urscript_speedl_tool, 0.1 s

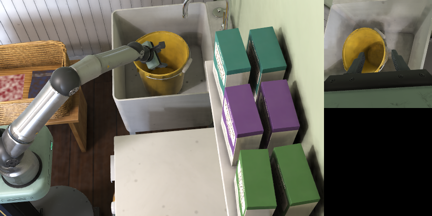R -91 1576 1233, 43 79 45, 37 30 -88, 63. Camera 2565, -5 85 53, 100 6 0

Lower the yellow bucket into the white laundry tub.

halt
